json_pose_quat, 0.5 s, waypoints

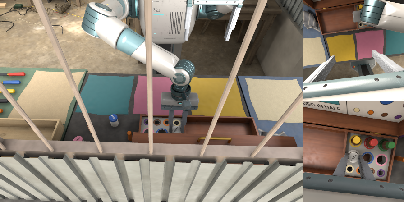R 693 34 69, 21 0 -98, 0 -100 0, 34. L 509 120 375, 0 0 -100, 0 -100 0, 128. Base. Camera 1144 -45 784, -64 -3 -77, -3 100 -1
{"right": {"position": [0.693, 0.034, 0.069], "rotation": [0.001, 0.995, -0.002, 0.104], "gripper": 0.034}, "left": {"position": [0.509, 0.120, 0.375], "rotation": [0.000, 1.000, 0.000, -0.001], "gripper": 0.128}, "base": [0.000, 0.000, 0.000]}

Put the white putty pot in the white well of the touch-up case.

{"right": {"position": [0.692, 0.034, 0.059], "rotation": [0.002, 0.994, -0.004, 0.106], "gripper": 0.032}, "left": {"position": [0.509, 0.119, 0.375], "rotation": [0.000, 1.000, 0.000, 0.001]}}
